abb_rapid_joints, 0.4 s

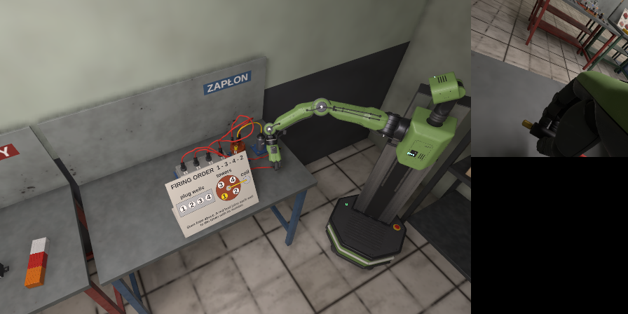R joints -52 103 50 67 74, 380 -610 51, 1 8 -100, 78 63 6, 10, tips 15 33 124, 24 58 125, 7 58 125, -10 41 58. Torso joints 637. Base. Camera 1412 -213 1348, -56 -36 -75, -53 85 -1
MoveAbsJ [-51.6,102.9,49.6,67.2,73.9], vmax, fine, tool0;
g_MoveTo 10.1;
Set_thumb [15.1,33.0,124.2];
Set_index [23.6,58.4,125.2];
Set_middle [6.9,57.8,125.3];
Set_ring [-9.9,41.3,57.6];
Set_torso [637.0];
Set_base [0.0,0.0,0.0];

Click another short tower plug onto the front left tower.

MoveAbsJ [-51.5,103.1,49.1,68.0,74.2], vmax, fine, tool0;
g_MoveTo 0.0;
Set_thumb [16.9,51.7,118.2];
Set_index [22.0,49.6,122.1];
Set_middle [5.5,49.1,121.2];
Set_ring [-9.9,42.2,56.0];
Set_base [-0.1,0.0,0.0];
